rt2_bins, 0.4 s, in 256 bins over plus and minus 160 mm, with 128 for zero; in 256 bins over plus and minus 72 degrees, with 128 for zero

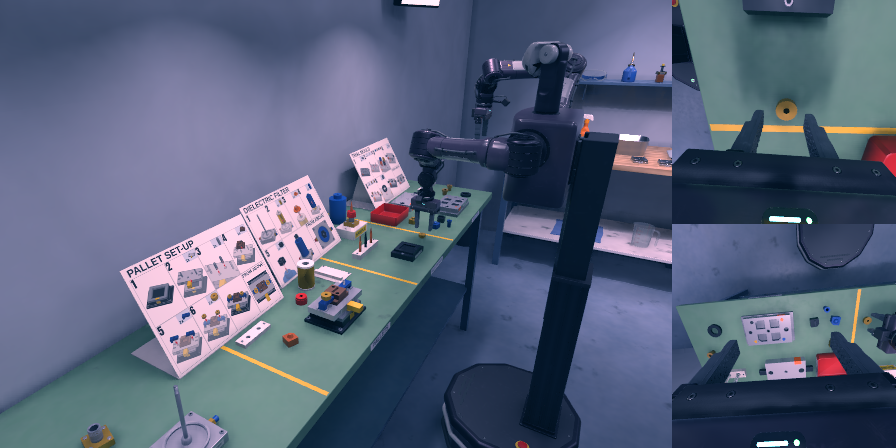R 333 -389 379, 0 0 -100, 0 100 0, 110. L 447 -74 52, 1 0 -100, 100 -5 1, 48. Base. Camera -106 1502 766, 49 -78 -39, -85 -52 -2

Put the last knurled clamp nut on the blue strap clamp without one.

0 128 128 128 128 128 128 0 132 128 104 128 129 128 144 128 128 128
